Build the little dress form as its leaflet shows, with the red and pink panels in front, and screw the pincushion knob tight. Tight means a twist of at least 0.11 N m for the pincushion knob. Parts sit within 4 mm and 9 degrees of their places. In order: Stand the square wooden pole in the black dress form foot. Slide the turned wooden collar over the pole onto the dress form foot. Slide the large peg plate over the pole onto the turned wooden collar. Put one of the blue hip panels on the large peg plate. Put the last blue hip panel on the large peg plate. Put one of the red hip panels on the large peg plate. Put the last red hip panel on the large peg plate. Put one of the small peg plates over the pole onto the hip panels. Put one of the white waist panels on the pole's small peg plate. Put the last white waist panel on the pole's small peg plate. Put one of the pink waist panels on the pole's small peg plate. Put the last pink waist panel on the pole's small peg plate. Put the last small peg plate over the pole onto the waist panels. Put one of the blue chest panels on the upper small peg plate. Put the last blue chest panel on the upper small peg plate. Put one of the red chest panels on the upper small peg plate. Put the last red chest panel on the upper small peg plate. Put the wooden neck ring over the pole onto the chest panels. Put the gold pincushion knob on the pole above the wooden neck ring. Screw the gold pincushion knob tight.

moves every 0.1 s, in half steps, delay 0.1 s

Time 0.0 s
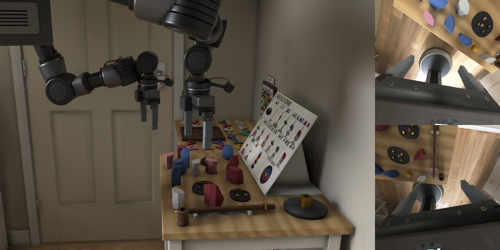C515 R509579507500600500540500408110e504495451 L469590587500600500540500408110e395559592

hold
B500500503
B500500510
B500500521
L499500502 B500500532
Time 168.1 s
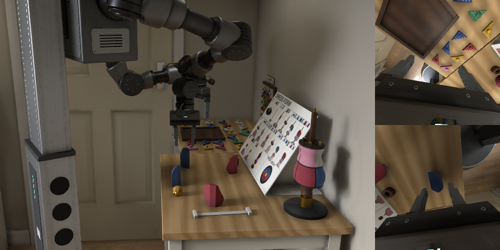C515 R500616611500600500400500494051e542517577 L515605685500600500553500415110e443565661

hold
R501516498
R503532499
R503546499
R502548501500502500500
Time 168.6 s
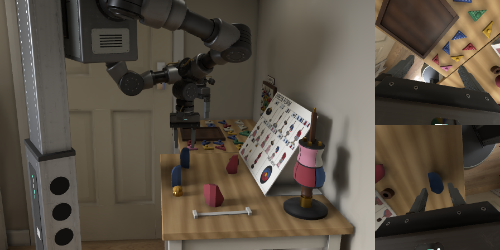C515 R501620611500600500400500494051e541519576 L515605685500600500553500415110e443565661

R498542499
R498528499
R500514500
hold
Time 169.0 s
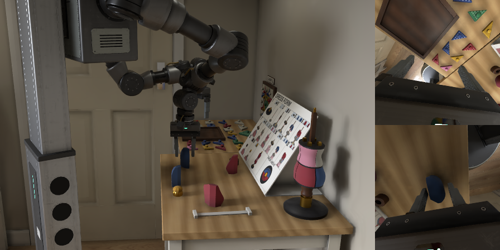C515 R501628611500600500400500495051e539525575 L515605685500600500553500415110e443565661

R500500500
hold
hold
R500500500500500500477
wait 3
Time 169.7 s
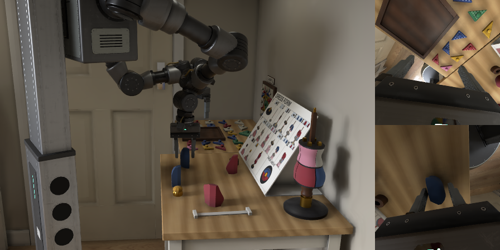C515 R501629611500600500400500495050e539526575 L515605685500600500553500415110e443565661

hold
hold
hold
R500500500500500500495
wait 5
R500482500
R504462495500504500500e514470504
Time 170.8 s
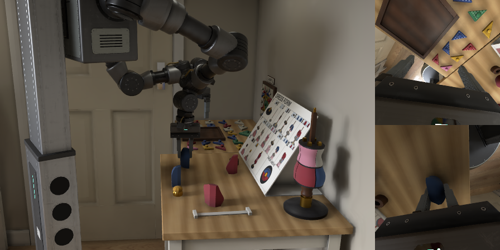C515 R501629611500600500400500495031e539526575 L515605685500600500553500415110e443565661

R524442480500522500500
R546436462500544500500
R568434448500560500500
R576440440499570502500
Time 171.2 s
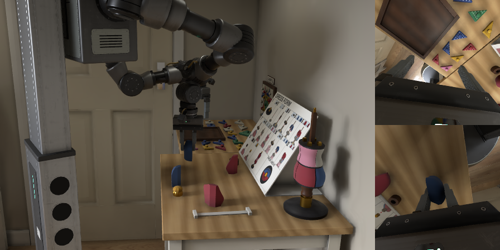C515 R507617606500600501401500515031e547516567 L515605685500600500553500415110e443565661

R581444438499574502500
R581444438498574499500
R581444438498574499500
R581444438500574500500
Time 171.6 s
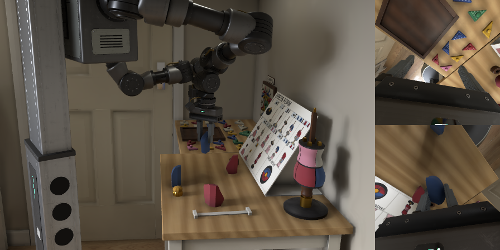C515 R521607595500600501418500557031e553509551 L515605685500600500553500415110e443565661

R579446437500574500500e516448402
R579444437500572500500e509446407
R581444438497572501500
R578444439497574501500
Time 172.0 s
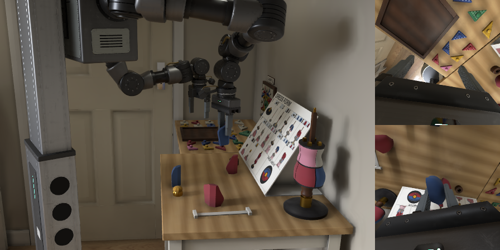C515 R538595582500600501457499590031e557498531 L515605685500600500553500415110e443565661

R580444440500576500500
R581444438500574500500
R581444438500572500500e489460433
R581442438498572499500e488446444
